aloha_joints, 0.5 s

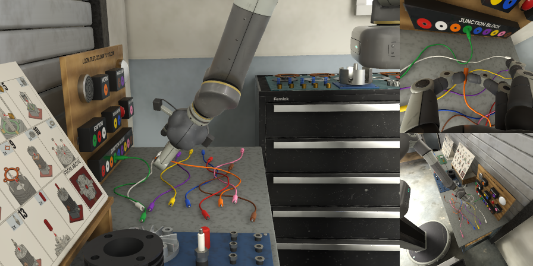R joints -60 71 -38 116 38 -19 111, 624 82 72, 63 -33 -70, -11 -93 34, 3, tips 0 -15 159, 30 95 176, 0 11 160, -30 94 176. Torso joints 904. Base. Camera 275 1131 411, 22 -94 -24, -97 -22 -3
[-1.045, 1.231, -0.655, 2.023, 0.664, -0.332, 1.929, 0.02, 0.000, -0.015, 0.159, 0.030, 0.095, 0.176, 0.000, 0.011, 0.160, -0.030, 0.094, 0.176, 0.904, 0.000, 0.000, 0.000]

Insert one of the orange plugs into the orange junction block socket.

[-0.779, 1.205, -0.545, 1.838, 0.418, -0.426, 1.857, 0.00, 0.000, 0.009, 0.141, 0.030, 0.095, 0.176, 0.000, -0.023, 0.131, -0.030, 0.094, 0.176, 0.904, 0.000, 0.000, 0.000]
